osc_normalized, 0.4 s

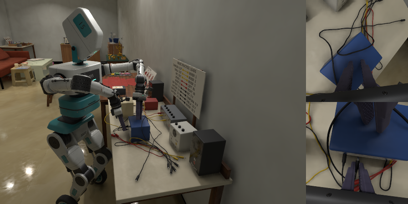R 400 -15 51, 23 15 -96, 55 -83 1, 11. L 490 26 130, 13 -36 -93, -3 -93 35, 23. Base. Camera 952 -1030 696, -31 88 -36, 94 34 4

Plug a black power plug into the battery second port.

[0.087, 0.057, -0.002, 0.010, -0.005, -0.001, 1.00, -0.005, -0.001, -0.040, 0.000, 0.000, 0.000, 0.64, 0.000, 0.000, 0.000]
